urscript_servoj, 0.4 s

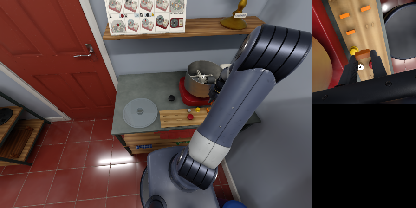R joints 35 36 95 -1 49 -123, 403 -247 160, -1 -1 -100, -100 2 1, 27. Torso joints 539. Base. Camera 12 145 773, 57 -6 -82, -11 -99 0
servoj([0.6158, 0.6268, 1.6584, -0.0219, 0.8615, -2.1526])
rq_move(193)
set_torso([0.539])
set_base([0.000, 0.000, 0.0000])

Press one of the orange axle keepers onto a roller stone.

servoj([0.5318, 0.5427, 1.5413, -0.0217, 1.0632, -2.0720])
rq_move(217)
